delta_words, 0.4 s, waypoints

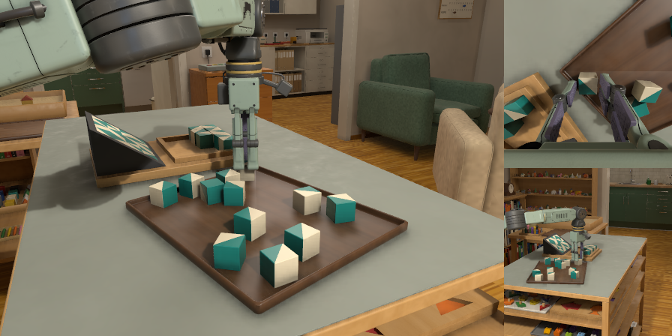R -16 222 711, 0 100 0, 0 0 -100, 40. Base. Camera 272, -1 33 94, 100 2 0

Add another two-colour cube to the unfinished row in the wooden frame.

R down 1 tipaway 0 close 10 B500500500
